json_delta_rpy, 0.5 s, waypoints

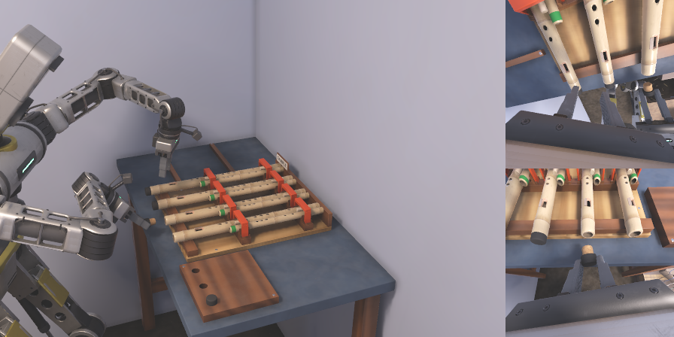R 359 134 60, 63 27 -73, 53 -83 15, 26. L 399 307 147, -17 2 -98, -10 -100 0, 40. Base. Camera 744 -1320 988, -4 89 -45, 100 4 0

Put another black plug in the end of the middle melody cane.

{"right": {"position": {"x": 14.4, "y": 9.2, "z": -8.9}, "rotation": {"roll": 8.5, "pitch": 2.7, "yaw": -8.0}, "grip": 0.13}, "left": {"position": {"x": 0.1, "y": -0.4, "z": 0.1}}, "base": {"forward": 0.1, "left": 0.0, "turn_left": 0.0}}
